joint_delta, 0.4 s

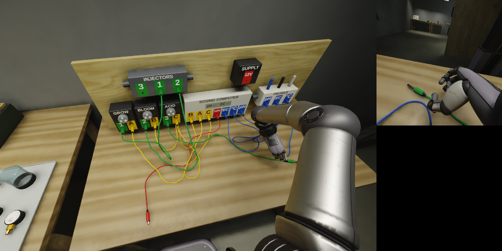R joints 115 43 11 71 119 94 32, 370 -476 52, -18 -59 -79, -96 29 0, 14, tips 14 21 90, 14 59 91, 5 36 62, -8 34 55. Torso joints 712. Base. Head -12 48. Camera 128 -19 603, 66 -14 -74, -21 -98 0

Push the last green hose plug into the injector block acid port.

R480514497478499489488499t500500500m500500499r500500500
